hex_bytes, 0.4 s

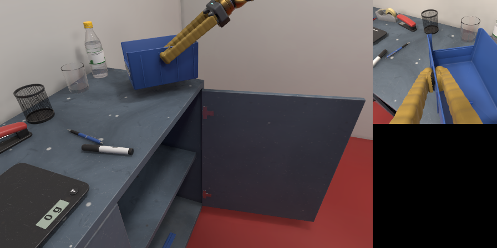R -73 264 776, -79 57 -21, -28 -4 96, 2. Camera 1213, -2 57 82, 100 4 0

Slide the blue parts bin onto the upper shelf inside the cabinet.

7D37BB7BC7E37FB7DDFFF
